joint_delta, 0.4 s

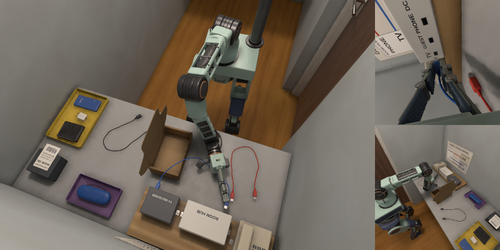R joints 11 77 16 106 149 84 75, 666 148 72, 91 42 0, 0 0 -100, 13. Torso joints 389. Base. Camera 888 78 1173, -42 -14 -90, -26 97 -3

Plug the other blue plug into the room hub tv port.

R496505507454502462514487 B500500500
